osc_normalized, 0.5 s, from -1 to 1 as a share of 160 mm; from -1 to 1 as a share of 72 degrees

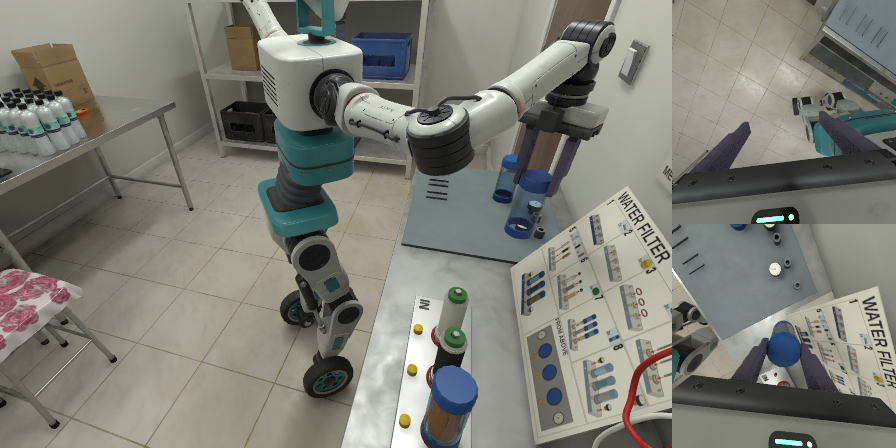R 356 -509 263, 0 0 -100, 29 -96 0, 57. L 223 298 377, 0 0 -100, 0 -100 0, 128. Base. Camera -235 -951 633, 27 76 -59, 93 -36 -3

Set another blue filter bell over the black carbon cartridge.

[-0.127, -0.125, 0.075, 0.002, 0.003, 0.095, 0.26, 0.000, 0.000, 0.000, 0.000, 0.000, 0.000, -1.00, 0.000, 0.000, 0.000]
